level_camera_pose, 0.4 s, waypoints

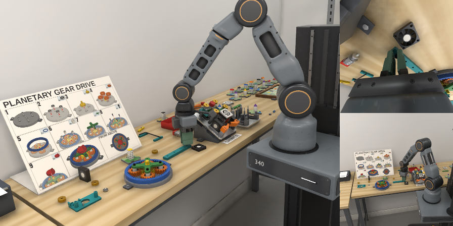R 32 452 1113, 0 100 1, 27 1 -96, 9. Base. Camera 482, -2 29 96, 100 7 0
R508613528500600501527501404009 B500500500

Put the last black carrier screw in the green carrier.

R508612528500600501527501404000
